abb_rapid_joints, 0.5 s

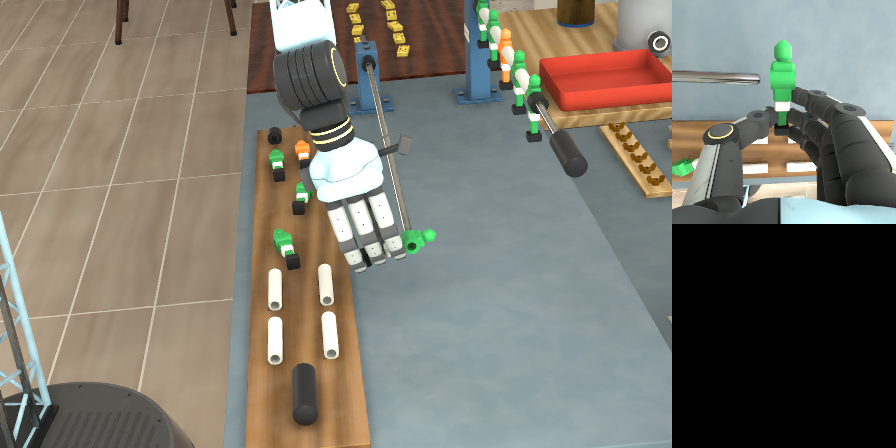R joints -14 89 -51 93 111 47 -10, 737 -265 109, 27 -4 -96, 11 -99 7, 7, tips 0 -19 175, 30 15 178, 0 11 178, -30 16 178. Torso joints 873. Camera 853 -1587 873, -11 87 -48, 99 9 -8
MoveAbsJ [-13.8,88.7,-50.6,92.9,111.0,47.0,-9.5], vmax, fine, tool0;
g_MoveTo 6.9;
Set_thumb [0.0,-18.9,174.7];
Set_index [30.3,14.6,177.9];
Set_middle [0.0,11.4,177.8];
Set_ring [-30.3,15.6,178.0];
Set_torso [873.0];

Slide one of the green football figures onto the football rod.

MoveAbsJ [-14.5,88.3,-50.1,93.9,111.5,47.2,-10.6], vmax, fine, tool0;
g_MoveTo 0.0;
Set_thumb [0.0,20.4,151.8];
Set_index [30.3,-8.4,167.2];
Set_middle [0.0,-11.6,165.8];
Set_ring [-30.3,-8.1,167.3];
